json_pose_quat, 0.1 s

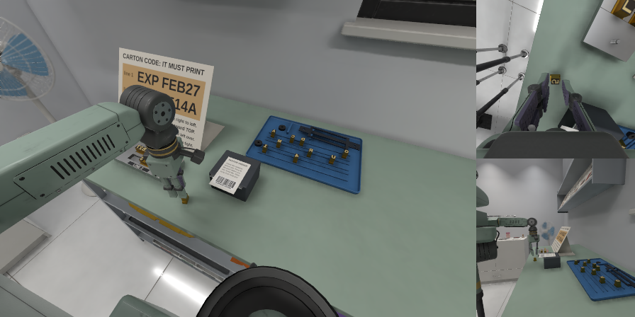R 455 284 889, 0 0 -100, 96 28 0, 24. Base. Head 21 46. Camera 231 28 1318, 64 24 -73, 35 -94 0
{"arm": {"position": [0.455, 0.284, 0.889], "rotation": [0.001, -0.601, -0.799, -0.001], "gripper": 0.024}, "base": [0.000, 0.000, 0.000], "head": [0.360, 0.811]}

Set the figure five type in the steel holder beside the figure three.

{"arm": {"position": [0.454, 0.284, 0.886], "rotation": [0.000, -0.602, -0.799, 0.000]}}
